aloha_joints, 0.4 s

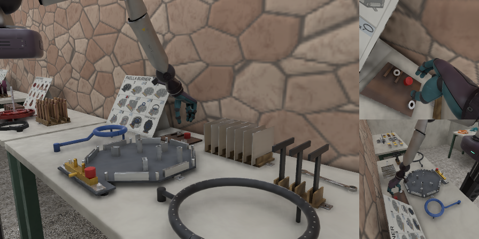R joints 8 83 17 69 6 -5 -34, 684 79 916, -1 0 -100, 95 31 -1, 43, tips 15 18 124, 24 75 126, 6 76 125, -10 40 66, -21 39 59. Torso joints 962. Base. Camera 157 -1024 1189, 41 89 -22, 91 -42 -2
[0.133, 1.449, 0.303, 1.199, 0.097, -0.079, -0.601, 0.44, 0.015, 0.018, 0.124, 0.024, 0.075, 0.126, 0.006, 0.076, 0.125, -0.010, 0.040, 0.066, -0.021, 0.039, 0.059, 0.962, 0.000, 0.000, 0.000]

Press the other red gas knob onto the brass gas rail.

[0.091, 1.539, 0.292, 1.063, 0.101, -0.047, -0.596, 0.44, 0.015, 0.018, 0.124, 0.024, 0.075, 0.126, 0.006, 0.076, 0.125, -0.010, 0.040, 0.066, -0.022, 0.040, 0.058, 0.962, 0.000, 0.000, 0.000]
